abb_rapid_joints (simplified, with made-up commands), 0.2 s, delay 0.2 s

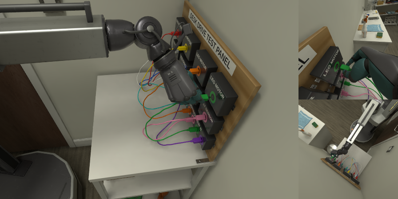R joints -20 89 212 -38 -59 124, 865 189 281, 62 30 -72, 25 -95 -17, 0, tips 15 35 122, 16 63 122, 7 33 71, -8 29 64, -17 31 57. Torso joints 710. Base. Camera 758 -191 644, -7 69 -72, 99 13 2
MoveAbsJ [-19.7,88.7,211.6,-38.5,-59.0,124.5], v10, fine, tool0;
g_MoveTo 0.0;
Set_thumb [15.3,35.1,122.2];
Set_index [15.7,62.7,122.1];
Set_middle [6.7,32.8,71.1];
Set_ring [-8.1,29.0,64.5];
Set_little [-17.4,31.2,57.1];
Set_torso [710.4];
Set_base [0.0,0.0,0.0];

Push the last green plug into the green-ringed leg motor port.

MoveAbsJ [-19.0,89.4,223.9,-35.3,-60.1,118.4], v300, fine, tool0;
Set_thumb [16.6,44.7,119.2];
Set_index [16.8,54.6,120.1];
Set_middle [6.6,32.7,70.6];
Set_ring [-8.5,29.3,63.3];
Set_little [-16.8,31.2,57.8];
Set_base [0.1,0.0,0.0];
